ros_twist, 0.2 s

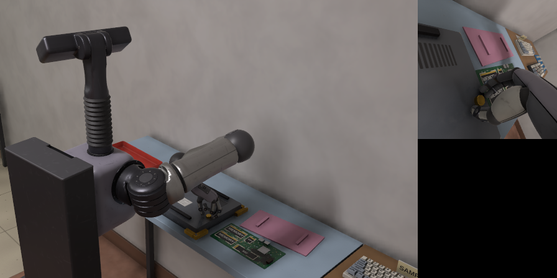R 420 -73 44, 0 1 -100, 36 -93 -1, 25, tips 13 20 104, 20 58 105, 5 58 105, -8 34 55. Base. Camera -711 -957 991, 71 56 -43, 63 -78 3

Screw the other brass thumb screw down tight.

twist: {linear: {x: -0.004, y: -0.002, z: 0.000}, angular: {x: 0.00, y: 0.00, z: 2.15}}
gripper: {position: 0.025}
thumb: {thumb_x: 0.000, thumb_y: 0.000, thumb_z: 0.000}
index: {index_x: 0.000, index_y: 0.000, index_z: 0.000}
middle: {middle_x: 0.000, middle_y: 0.000, middle_z: 0.000}
ring: {ring_x: 0.000, ring_y: 0.000, ring_z: 0.000}
cmd_vel: {linear: {x: 0.000, y: 0.000}, angular: {z: 0.00}}
